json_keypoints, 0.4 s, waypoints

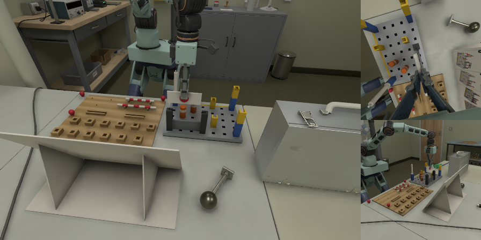R 533 349 194, 1 0 -100, 99 16 0, 5. Base. Camera 1093 473 533, -76 -18 -63, -26 97 3
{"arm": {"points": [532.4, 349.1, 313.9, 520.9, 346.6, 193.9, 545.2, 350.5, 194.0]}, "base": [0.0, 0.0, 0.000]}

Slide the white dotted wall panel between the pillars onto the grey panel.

{"arm": {"points": [532.3, 362.1, 302.3, 523.4, 360.7, 182.2, 543.2, 363.9, 182.4]}, "base": [0.2, -0.1, 0.000]}
